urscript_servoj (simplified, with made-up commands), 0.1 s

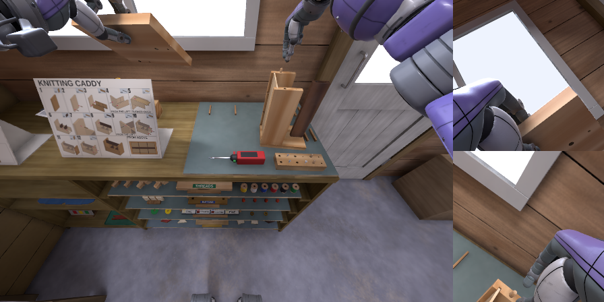R joints 121 22 -67 46 62 -77 21, 725 -190 332, 0 0 -100, 100 0 0, 7, tips 15 31 125, 16 62 126, 6 44 74, -10 40 66. L joints 114 77 -67 133 36 -46 64, 531 203 434, 74 -20 -64, -62 17 -76, 12, tips 14 -33 125, 21 -60 124, 6 -60 125, -11 -43 56. Torso joints 440. Base. Head 1 49. Camera 161 1 500, 66 1 -75, 1 -100 0
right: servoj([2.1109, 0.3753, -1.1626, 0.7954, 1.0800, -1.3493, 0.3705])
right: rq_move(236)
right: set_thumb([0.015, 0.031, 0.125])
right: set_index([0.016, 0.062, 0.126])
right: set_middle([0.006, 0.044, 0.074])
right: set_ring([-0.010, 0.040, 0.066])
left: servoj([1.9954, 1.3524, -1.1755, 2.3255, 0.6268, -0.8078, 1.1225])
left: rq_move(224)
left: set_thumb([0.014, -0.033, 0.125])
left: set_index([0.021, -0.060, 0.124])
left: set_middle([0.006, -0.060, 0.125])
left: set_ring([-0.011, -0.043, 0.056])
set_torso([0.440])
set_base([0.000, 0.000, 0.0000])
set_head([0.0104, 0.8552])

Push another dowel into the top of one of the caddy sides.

right: servoj([2.0913, 0.3855, -1.1630, 0.8182, 1.0734, -1.3403, 0.3833])
right: set_thumb([0.015, 0.030, 0.125])
left: servoj([1.9944, 1.3532, -1.1750, 2.3267, 0.6235, -0.8072, 1.1244])
left: rq_move(255)
left: set_thumb([0.017, -0.070, 0.107])
left: set_index([0.021, -0.043, 0.117])
left: set_middle([0.005, -0.043, 0.116])
set_base([0.000, 0.000, 0.0002])
